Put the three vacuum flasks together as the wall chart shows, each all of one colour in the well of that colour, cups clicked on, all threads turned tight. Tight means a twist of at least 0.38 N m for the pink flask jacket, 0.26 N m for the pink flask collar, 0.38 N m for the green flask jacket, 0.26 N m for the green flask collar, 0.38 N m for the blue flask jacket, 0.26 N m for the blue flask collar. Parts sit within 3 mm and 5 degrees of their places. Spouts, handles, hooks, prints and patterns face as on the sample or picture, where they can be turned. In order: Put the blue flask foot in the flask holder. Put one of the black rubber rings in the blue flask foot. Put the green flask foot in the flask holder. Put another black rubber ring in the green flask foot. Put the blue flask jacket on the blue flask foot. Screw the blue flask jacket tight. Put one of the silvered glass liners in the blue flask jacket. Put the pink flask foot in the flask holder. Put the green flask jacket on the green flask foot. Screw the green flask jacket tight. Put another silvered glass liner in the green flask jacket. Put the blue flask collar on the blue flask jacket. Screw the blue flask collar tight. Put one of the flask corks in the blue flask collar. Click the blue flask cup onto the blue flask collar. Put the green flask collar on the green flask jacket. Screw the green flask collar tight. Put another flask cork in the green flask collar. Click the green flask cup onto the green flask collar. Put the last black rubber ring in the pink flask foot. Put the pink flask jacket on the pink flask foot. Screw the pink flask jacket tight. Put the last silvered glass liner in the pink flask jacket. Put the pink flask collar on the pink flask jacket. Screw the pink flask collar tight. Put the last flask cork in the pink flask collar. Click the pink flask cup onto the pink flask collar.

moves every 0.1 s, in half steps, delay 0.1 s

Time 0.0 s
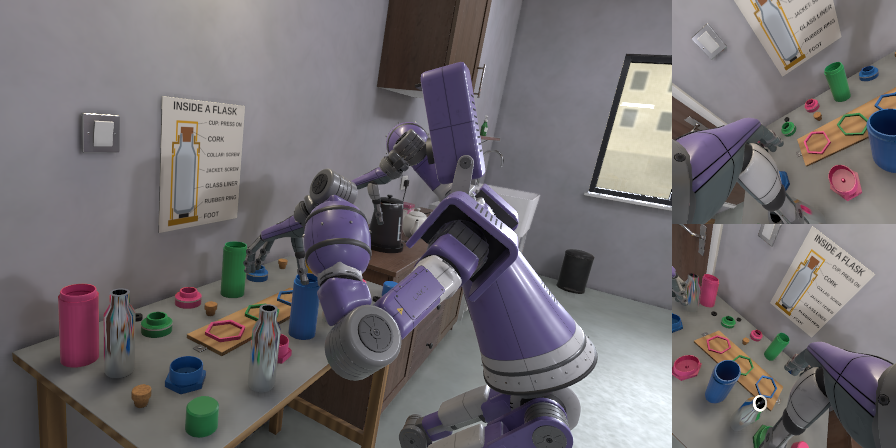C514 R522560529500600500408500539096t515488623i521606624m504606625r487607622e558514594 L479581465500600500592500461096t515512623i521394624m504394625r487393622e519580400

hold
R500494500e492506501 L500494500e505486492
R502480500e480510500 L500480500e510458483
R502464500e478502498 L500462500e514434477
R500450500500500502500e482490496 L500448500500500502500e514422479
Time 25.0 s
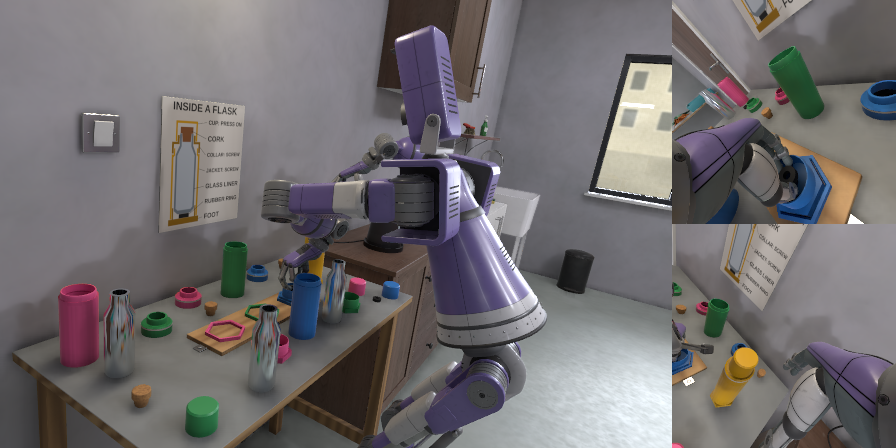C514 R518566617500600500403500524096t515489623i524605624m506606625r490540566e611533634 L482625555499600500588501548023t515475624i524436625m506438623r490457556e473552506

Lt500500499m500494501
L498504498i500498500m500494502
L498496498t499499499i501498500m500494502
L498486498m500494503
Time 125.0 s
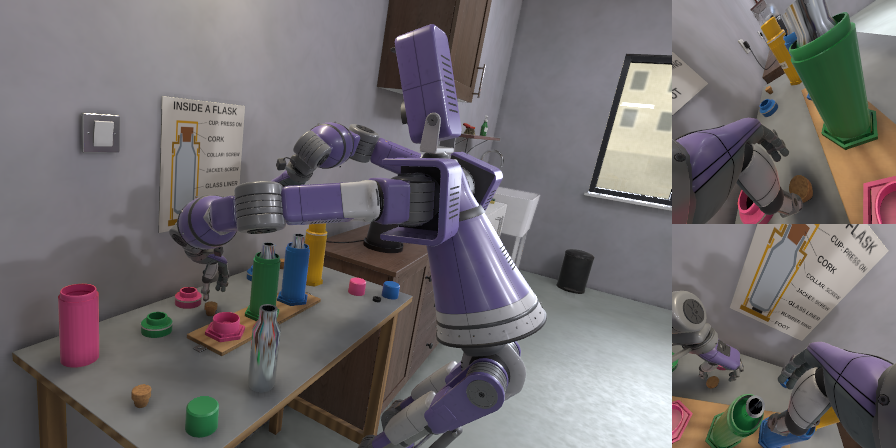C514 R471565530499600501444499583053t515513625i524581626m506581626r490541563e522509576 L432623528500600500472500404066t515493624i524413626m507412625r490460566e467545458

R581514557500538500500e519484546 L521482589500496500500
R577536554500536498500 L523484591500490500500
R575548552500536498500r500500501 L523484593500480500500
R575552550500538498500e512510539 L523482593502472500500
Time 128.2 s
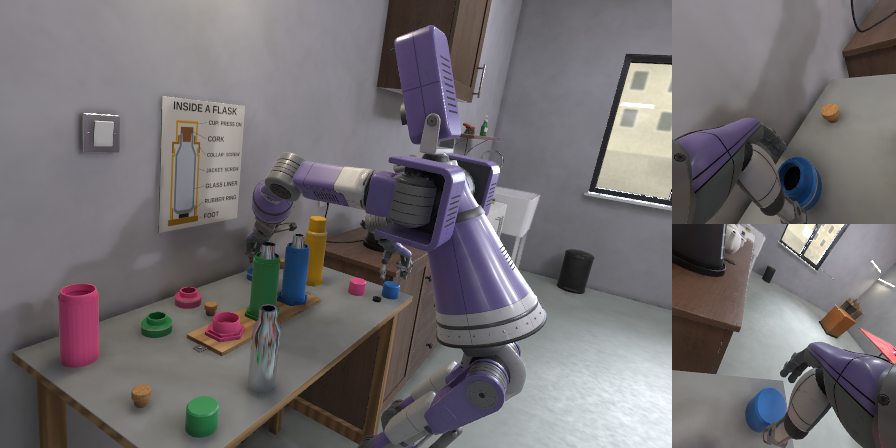C514 R563621591500600500587500549070t515504625i524589626m506589626r490540566e570538633 L449630596500600500548500412080t515500625i524404626m507406625r490460566e475543514

L498530500i500503499m500505500r499500500e502532498
R500500500 L498516498t500500499i500501499m500505500r500500501e502518498
L500504500t500497500i500503500m500505500
Lt500496500i500506500m500505500
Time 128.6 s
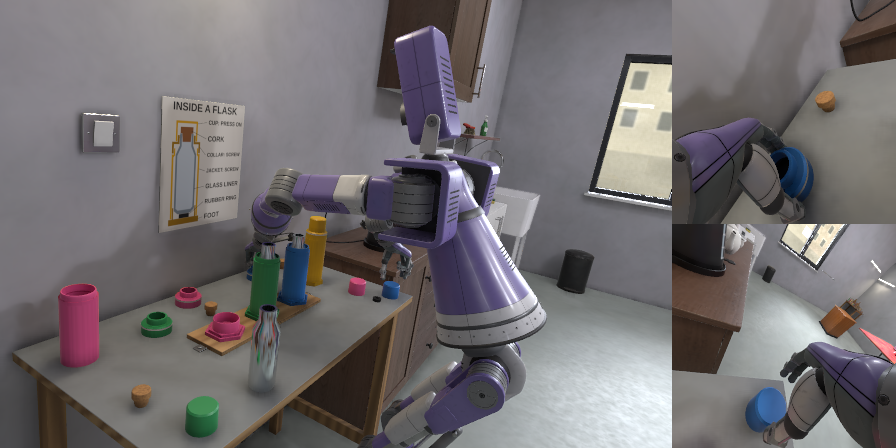C514 R563621591500600500587500549070t515504625i524589626m506589626r490540566e570538633 L449635596500600500548500412071t515496624i524408625m506411625r490460566e476547513

Lt500501500m499500500
Lt500501500i500505500m500499500
Lt500490500i500503500m500504499r500500499
Lt501478499i499507500m500510499r500500497
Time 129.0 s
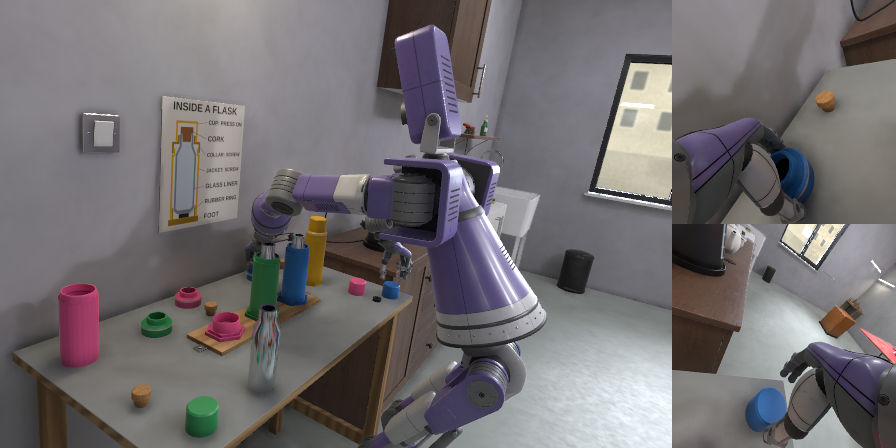C514 R563621591500600500587500549070t515504625i524589626m506589626r490540566e570538633 L449635596500600500548500412069t515497624i524413625m506412625r490460566e476547513

Lt502470497i499511500m500513498
L500498500i499512500m500513498r500500497
L502492498500498500500t501472497i499514500m500515498r500500497e495500493
L509482495500490500500e489494485
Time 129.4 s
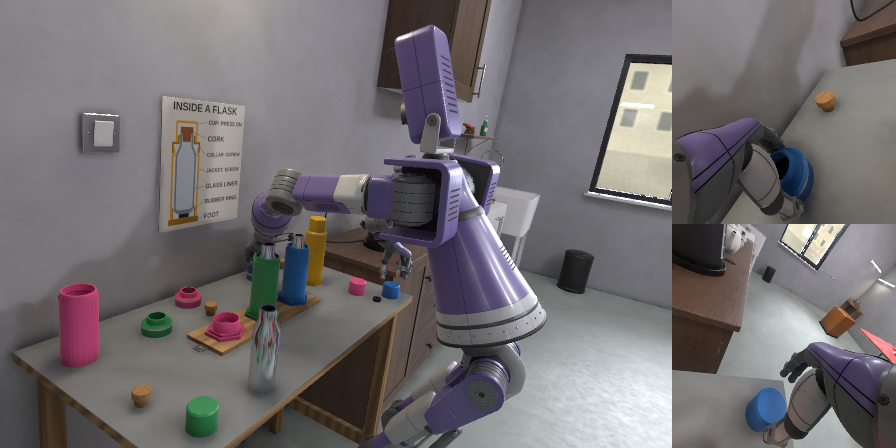C514 R563621591500600500587500549070t515504625i524589626m506589626r490540566e570538633 L449635596500600500548500412065t515493624i524413625m506413625r490460562e475547513

L517470490500482500500r500500497e484486476
L528446485500478500500e479478466
L534426479500476500500r500499497e478466460
L541414476500476500500e482450464
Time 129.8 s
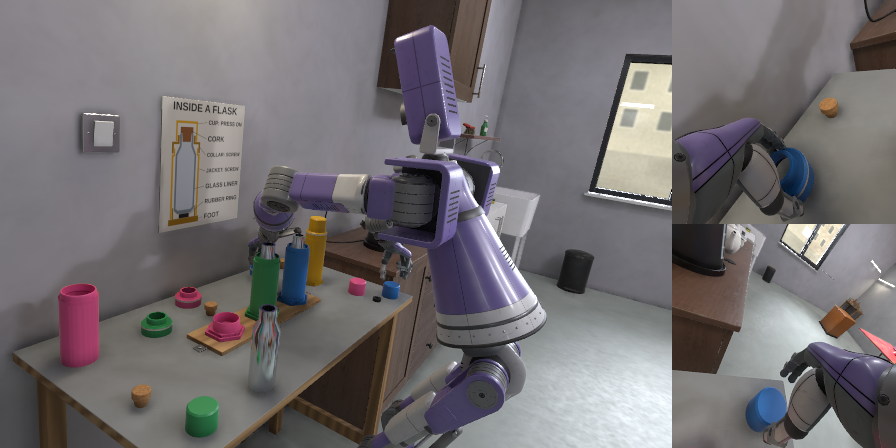C514 R563621591500600500587500549070t515504625i524589626m506589626r490540566e570538633 L454626593500600500560500420065t515493625i524413626m506413625r490460559e471542506

L545414472500476500500e487444472
L547412473498476500500r500499498e492440477
L547412473498478500500e497442486
L547416471498478498500e501442488
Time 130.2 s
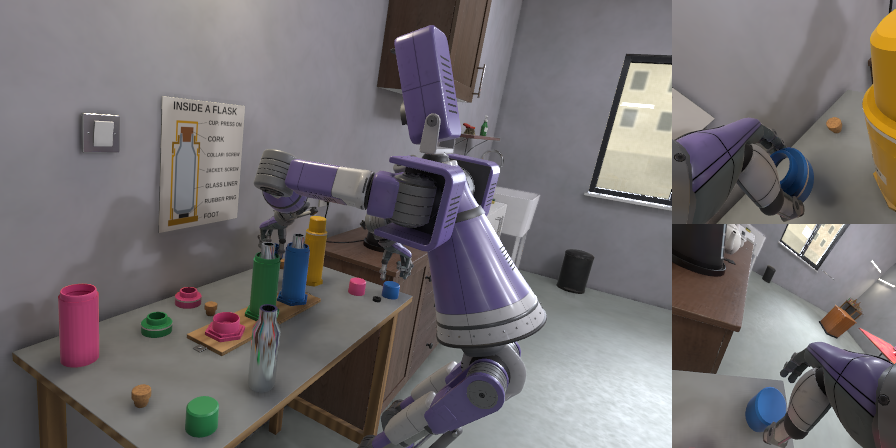C514 R563621591500600500587500549070t515504625i524589626m506589626r490540566e570538633 L463607588499600500573501432065t515493625i524413626m506413625r490458557e469530501

L548416467498476498500r499499499e503444488
L548418461498476498500e505442486
L549422455498478500500
L548428445498478500500
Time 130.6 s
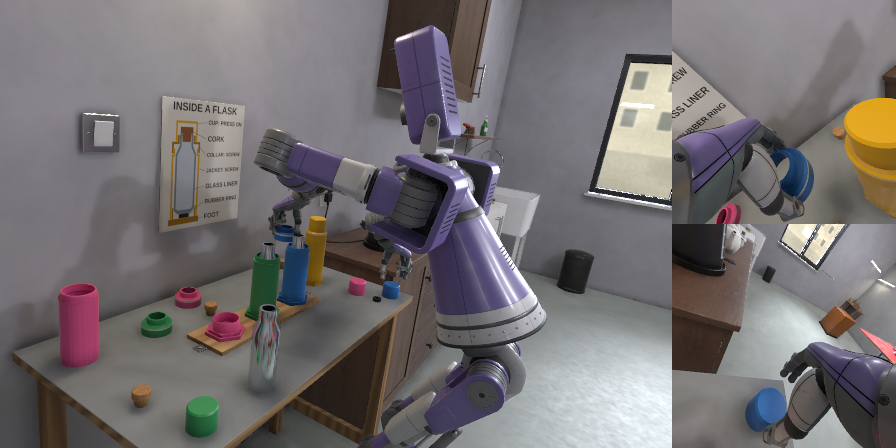C514 R563621591500600500587500549070t515504625i524589626m506589626r490540566e570538633 L473589580499600501584501445065t515493625i524413626m506413625r489457555e470518497

L545442432496476498500
L534462421496476498500e502466464
L525484418498478498500e500476460
L518498427498478498500
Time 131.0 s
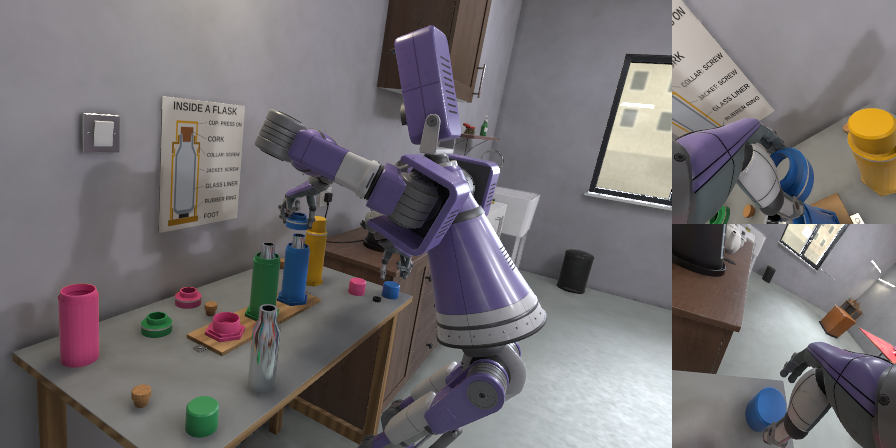C514 R563621591500600500587500549070t515504625i524589626m506589626r490540566e570538633 L481578565499600501592501461065t515493625i524413626m506413625r489457555e470511489

L512502447496478498500
L505502472496486500500
hold
L500502498
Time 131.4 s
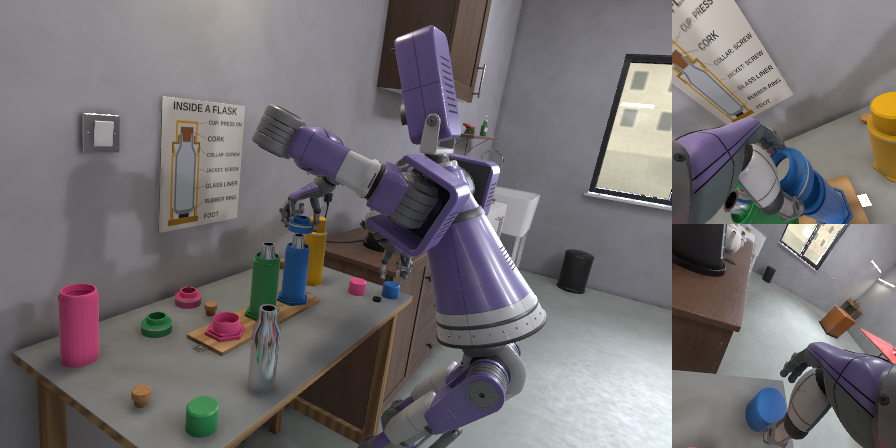C514 R563621591500600500587500549070t515504625i524589626m506589626r490540566e570538633 L483578556499600500596501472065t515493625i524413626m506413625r489457555e470510487

hold
hold
hold
L500506500502500496500
L500512498505500494500
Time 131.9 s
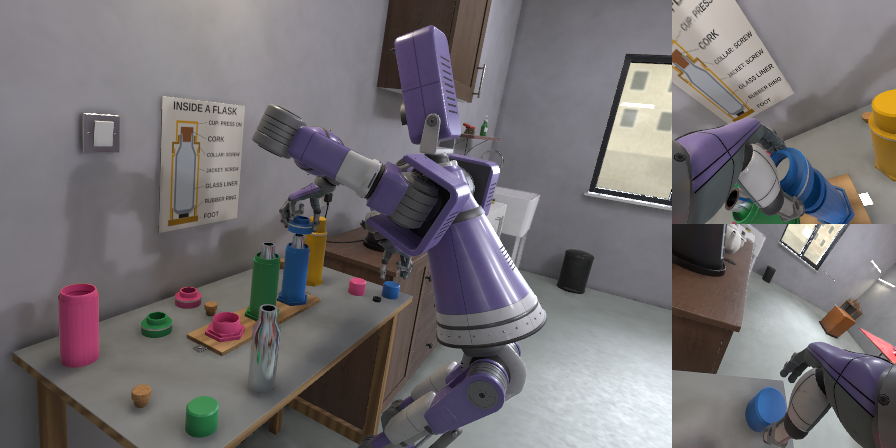C514 R563621591500600500587500549070t515504625i524589626m506589626r490540566e570538633 L483579556500600500596500472065t515493625i524413626m506413625r489457555e470510486

L498518498
L500522500
L500526502
L500530500
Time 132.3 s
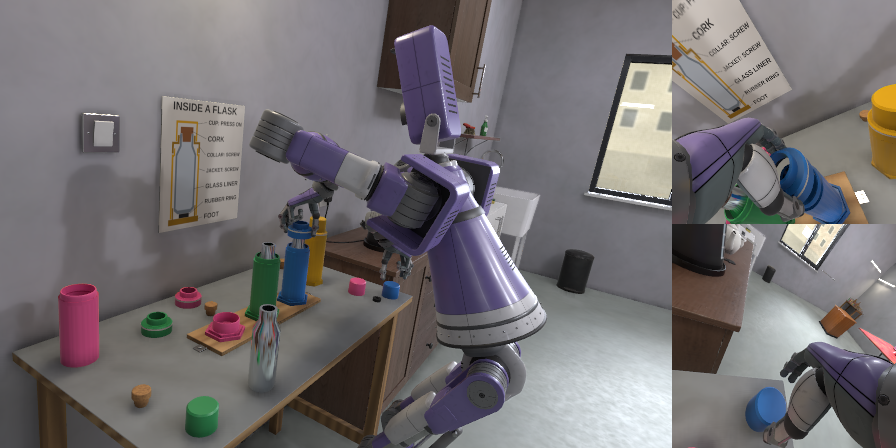C514 R563621591500600500587500549070t515504625i524589626m506589626r490540566e570538633 L483583556502600502596499472065t515493625i524413626m506413625r489457555e469514486

L500530500
L500528500e499512510
L500524500e499510508
L500520500e499506506
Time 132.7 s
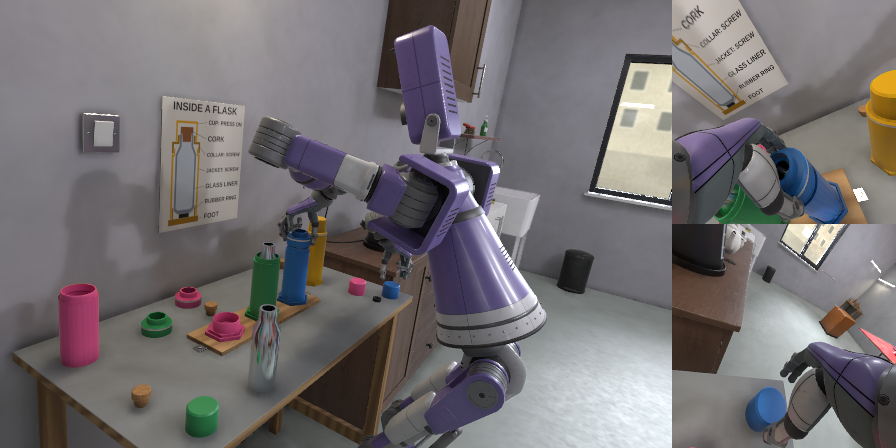C514 R563621591500600500587500549070t515504625i524589626m506589626r490540566e570538633 L483589556502600501596499472065t515493625i524413626m506413625r489457555e468517488

L500514500t502472497e499510506
L500510500e498508502
Le500504502
L502506498
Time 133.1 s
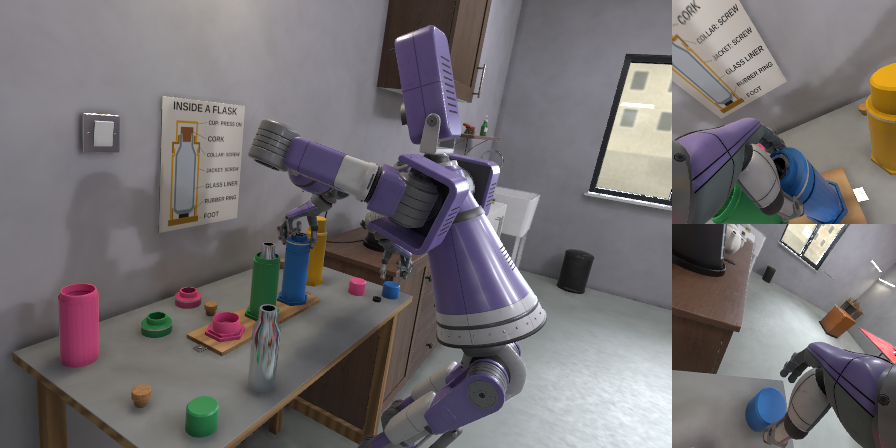C514 R563621591500600500587500549070t515504625i524589626m506589626r490540566e570538633 L483591556501600502596499472065t515493625i524413626m506413625r489457555e468518488

hold
hold
L500508500500542498500
L500508500500584498500e492502417
L500508496500604500500e496498399
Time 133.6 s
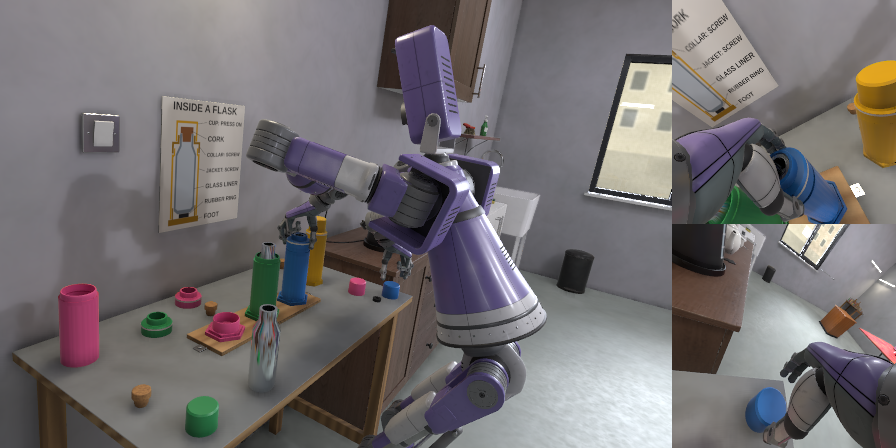C514 R564621591500600500587500549070t515504625i524589626m506589626r490540566e570538633 L483591556502600501584499445065t515493625i524413626m506413625r489457555e467518479

L500508498500606500500e503502412
L502508498498598498500e505500430
L502508498498590498500e510478463
L500506498500566498500t501486500i499507500m500507500e509474487
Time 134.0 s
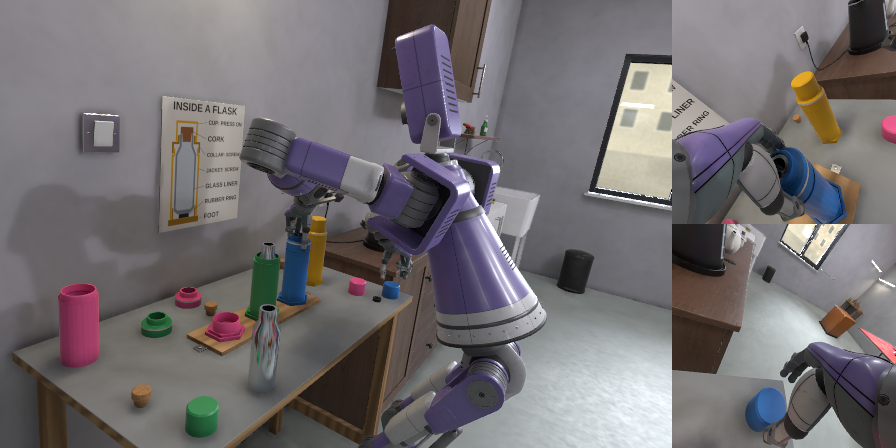C514 R563621591501600500587500549070t515504625i524589626m506589626r490540566e570538633 L483591556502600499527499404065t515493625i524413626m506413625r489457555e468515465

L500506498502532498500t501500500i500501500m500501500
L500504498t500501500i500499500m500499500
Lt500501500i500498500m500498500
Lt500501500i500498500m500498500
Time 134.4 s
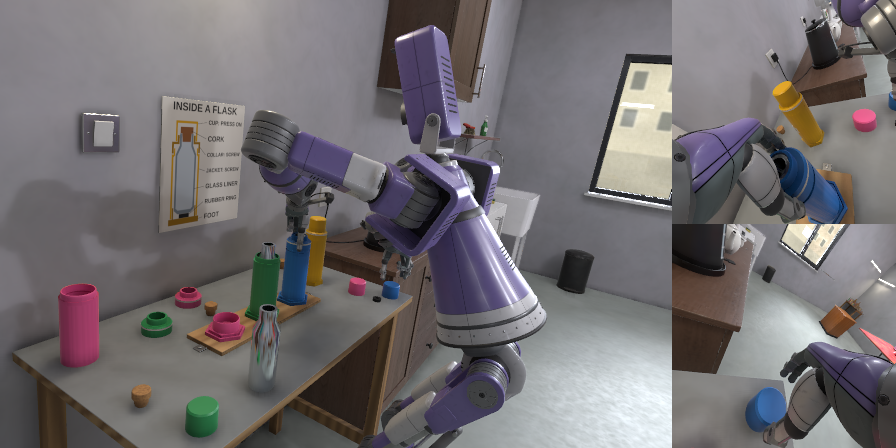C514 R563621591500600500587500549070t515504625i524589626m506589626r490540566e570538633 L483591556503600500513500401069t516496624i524411626m506411625r489457555e469513464

Lt500502500i500498500m500498500
Lt500505500i500495500m500494500r500501504
Lm500495500r500501505
L500502500498480500500t499503500i500497500m500497500r501501505e496514502
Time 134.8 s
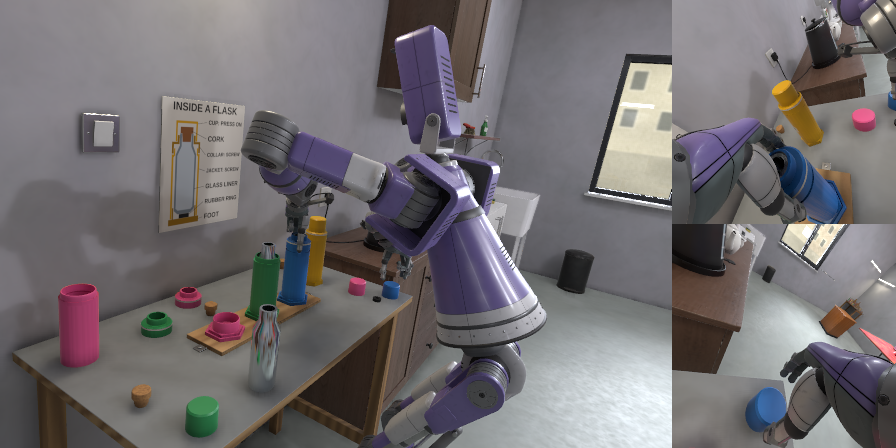C514 R563621591500600500587500549070t515504625i524589626m506589626r490540566e570538633 L483592556503600500513500401078t516500625i524407626m506406625r489458558e469514464

L500502500498448502500r501501506
L500500500500420502500
L500496502500400502500r500501504
L500498502500390502500
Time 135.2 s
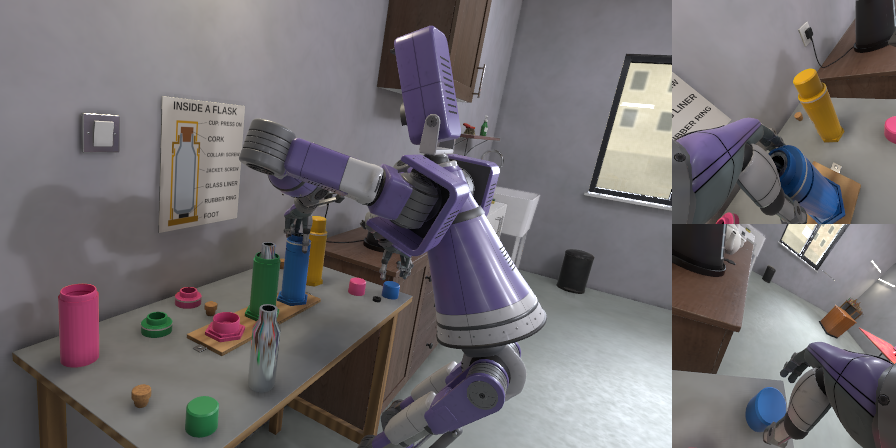C514 R563621591500600500587500549070t515504625i524589626m506589626r490540566e570538633 L483592555503600500562498422080t515501625i524406626m506406625r490459564e467518471

L500500502500388502500e503502611
L502502502498388502500r500500501e512496620
L502500502498388502500e522496617
L502502500496388502500
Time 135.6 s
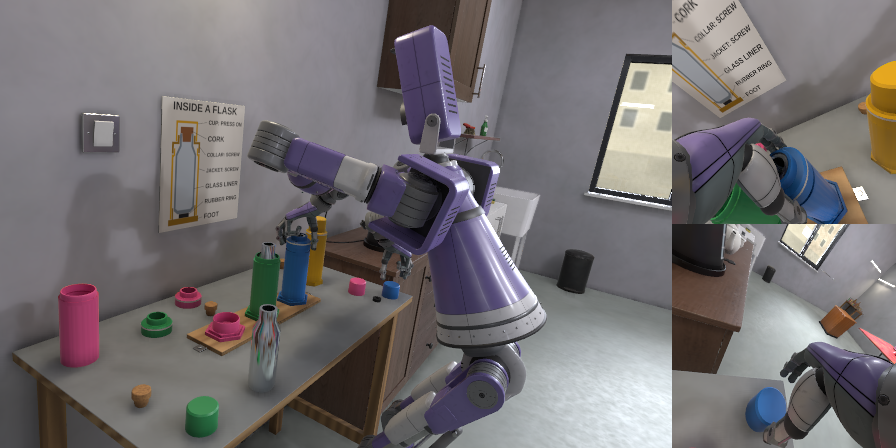C514 R563621591501600500587500549070t515504625i524589626m506589626r490540566e570538633 L483592556501600501600499493080t515501625i524406626m506406625r490460566e469519494

L502500500496388502500e527508589
L502502500496398500500e525506569
L500500500498412500500e523490549
L500500500498434500500t500496500i500504500m500505500e522484538
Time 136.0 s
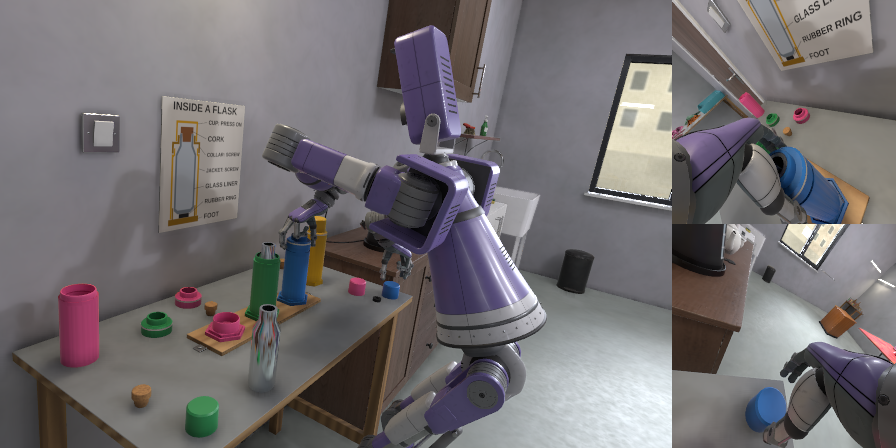C514 R563621591500600500587500549070t515504625i524589626m506589626r490540566e570538633 L483592556501600500577499563080t515501625i524406626m506406625r490460566e474519509

L500498500500456500500e517478526
L502500502500476500500t500496500i500504500m500505500
L500500500t500496500i500504500m500504500e503494506
Lt500499500i500499500m500501500e504494502
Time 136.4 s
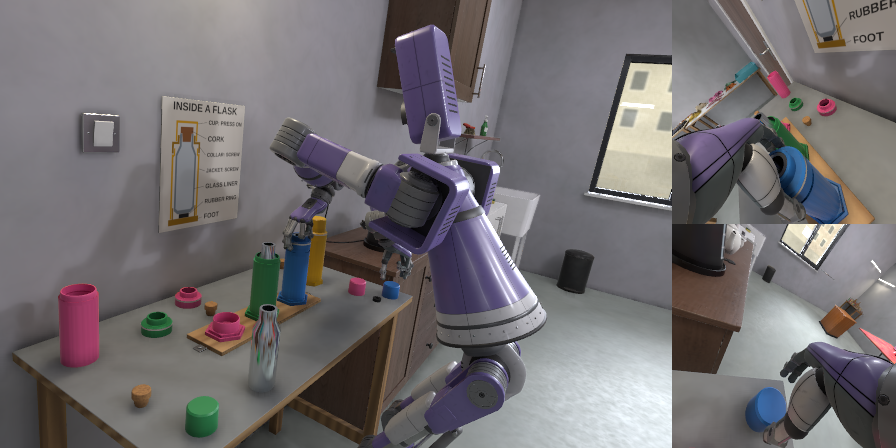C514 R563621591500600500587500549070t515504625i524589626m506589626r490540566e570538633 L483592556501600500562500579070t515496625i524411626m506411625r490460566e477517512

L500500500500500500500t500493500i500502500m500504500r500500499
Lt501483500i500507500m500508499r500500497
Lt501474498i499513500m500513498
L500500500500524500500i499511500r500500497
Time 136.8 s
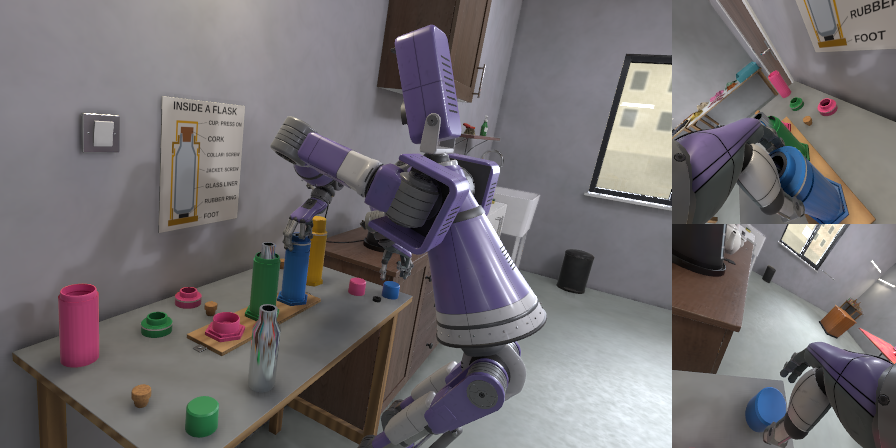C514 R563621591500600500587500549070t515504625i524589626m506589626r490540566e570538633 L483592556501600500561500579066t515493625i524412626m506412625r490460564e477516512

L500500500500562500500t501474497i499513500m500515498r500500497
L498500500502590500500i499513499
L498500500502604500500r500500497e485474448
L500500500500608500500
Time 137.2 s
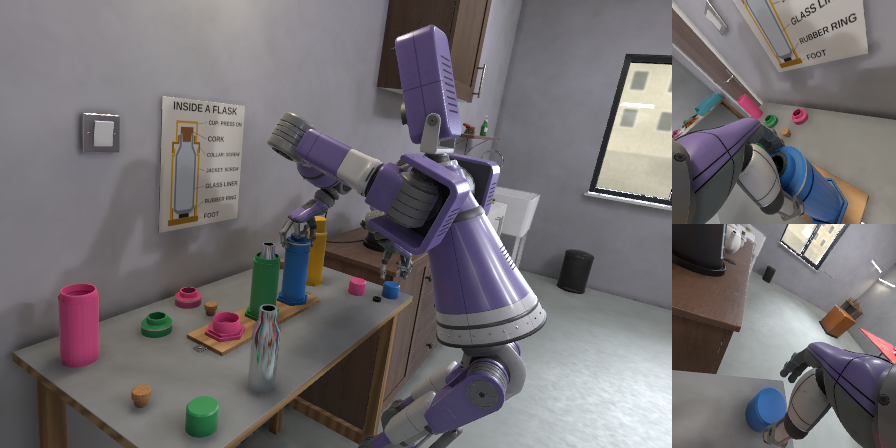C514 R563621591500600500587500549070t515504625i524589626m506589626r490540566e570538633 L483592556500600500595499530065t515493625i524413625m506413625r490460560e475512505

L500500500500608500500t501473497r500499497e480480422
L500500500500612500500
L500500498500610500500e482494398
L500502500500610498500r500499498
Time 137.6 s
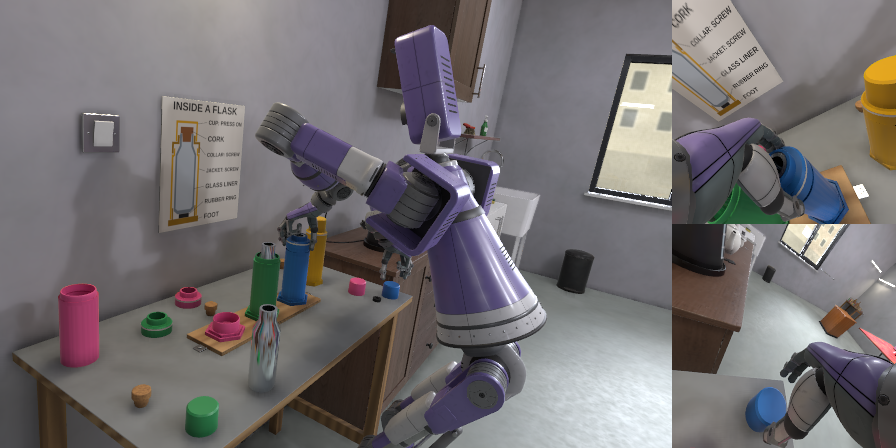C514 R563621591500600500587500549070t515504625i524589626m506589626r490540566e570538633 L483592556500600499587499450065t515493625i524413625m506413625r490459558e470509486

L500502500502610498500e495498397
L500502498502602498500e499506415
L500502498500596498500
L498500502500570498500t500486499i500506500m500507499e506490479
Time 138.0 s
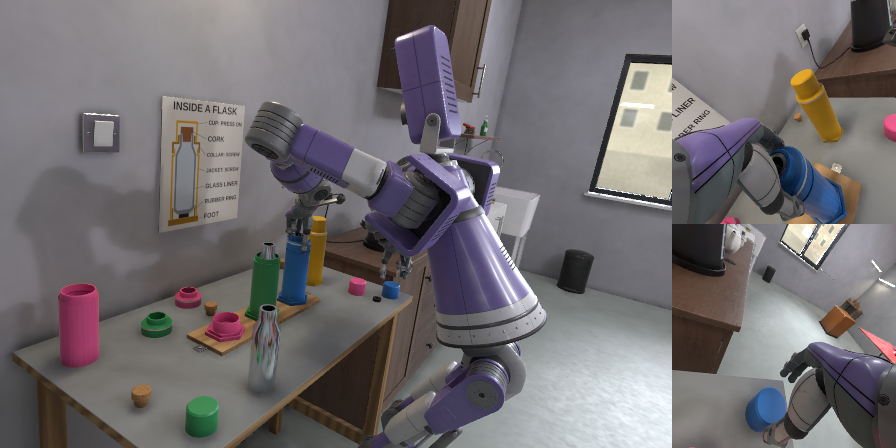C514 R563621591500600500587500549070t515504625i524589626m506589626r490540566e570538633 L483592556500600499527499404065t515493625i523413625m506413625r490458556e470509469

L498498502502532500500t500501500i500501500m500501500
Li500499500m500499500
L500498500500500500500t500501500i500498500m500498500
Lt500501500i500498500m500498500
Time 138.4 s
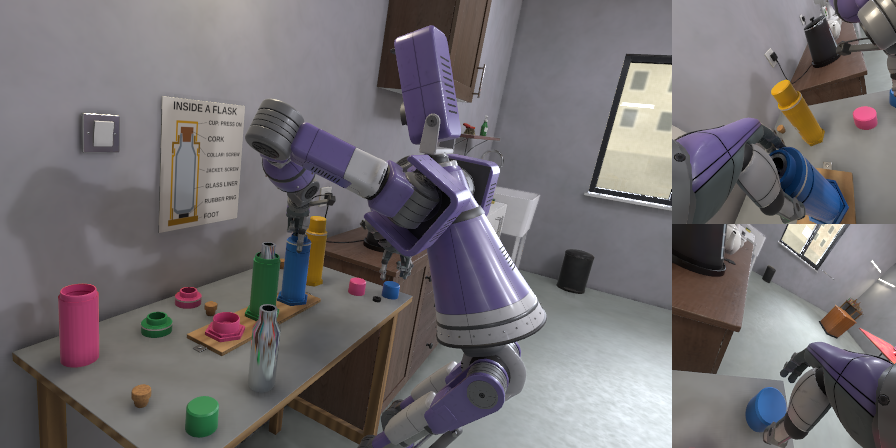C514 R563621591500600500587500549070t515504625i524589626m506589626r490540566e570538633 L483592556500600500513500401069t515496625i524411625m506411625r490458556e470508467

Lt500502500i500497500m500497500
Lt500505500i500495500m500495500r500501504
L500500500500498500500t500504500r500502506e497508494
L500502500498474498500r500502508e489536493
L500502500498442500500
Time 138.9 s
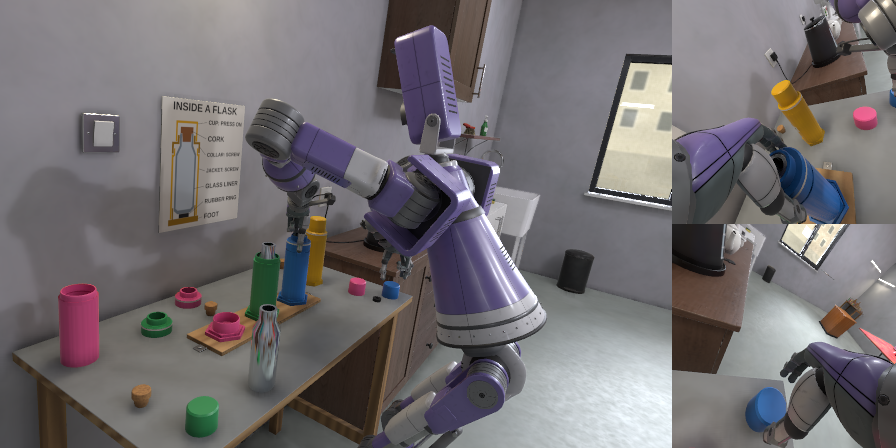C514 R563621591500600500587500549070t515504625i524589626m506589626r490540566e570538633 L483592556500600500515500401079t515500625i524406625m506406625r490459561e469511467

L500500500500414500500r500500504
L500498502500398502500
L500500502500392502500e500502599
L500500502500390502500m501500500
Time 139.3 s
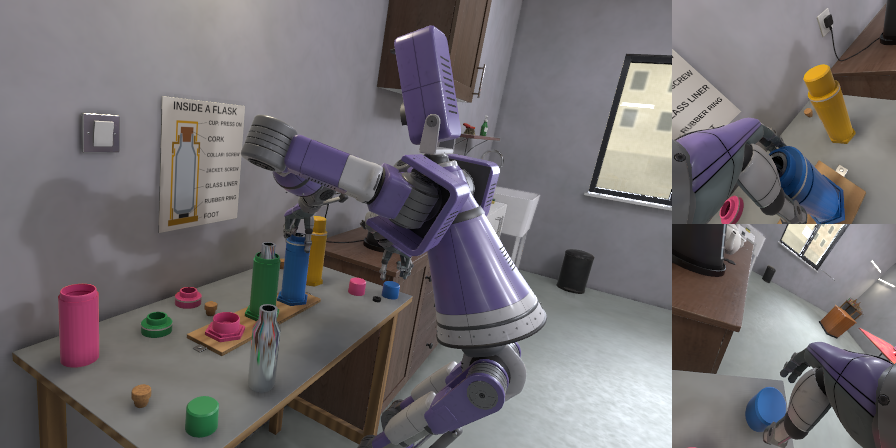C514 R563621591500600500587500549070t515504625i524589626m506589626r490540566e570538633 L483592556501600500573499431080t515501625i524406625m506406625r490460566e468516479

L500502500500388502500e516500614
Re500500500 L502502500498388500500e525496609
L502500500498388500500
L502502500496392500500e520520574
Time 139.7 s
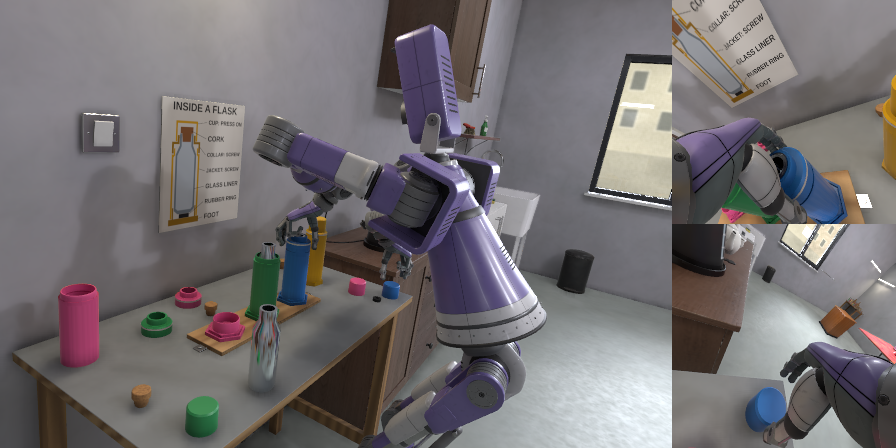C514 R563621591501600500587500549070t515504625i524589626m506589626r490540566e570538633 L483592556501600501600499508080t515501625i524406625m507406625r490460566e471517501

L500502500496402500500
L500500500498414502500t500499500i500502500m500502500e521502548
L502502498498436502500t500496500i500505500m500505500e519490534
L502498500500462500500i500505500e512484519
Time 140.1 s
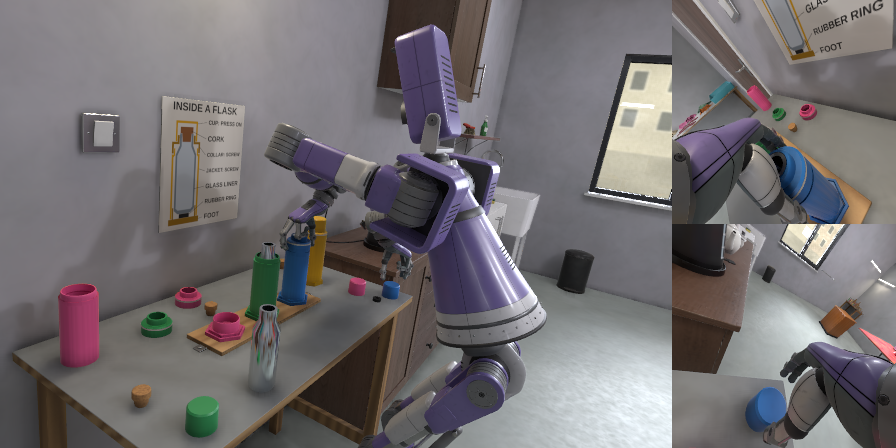C514 R563621591501600500587500549070t515504625i524589626m506589626r490540566e570538633 L483592556500600500571500570078t515500625i524407625m507407625r490460566e476518511

L500498500500480500500t500496500i500505500m500505500
Lt500496500
L500502500
Lt500487500i499506500m500506499r500500498
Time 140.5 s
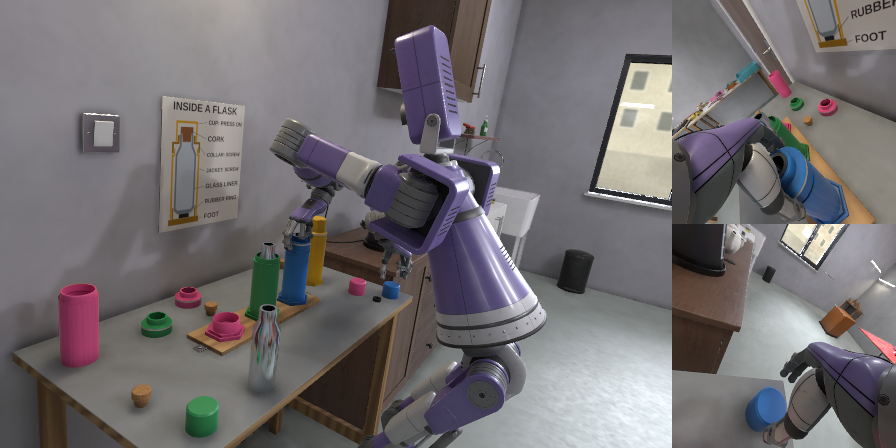C514 R563621591500600500587500549070t515504625i524589626m506589626r490540566e570538633 L483592556500600500561500579069t515495625i524412625m507412625r490460566e476517512

Lt501478499i499511500m499511499r500500497
L500500500500504500500t501475498i499513500m499512498
L500500500500532500500t501474497i499515499m500514498r500500497
L500502500500568500500t501473497i499515499m500514498r500500497e495474475
L500502500502594500500
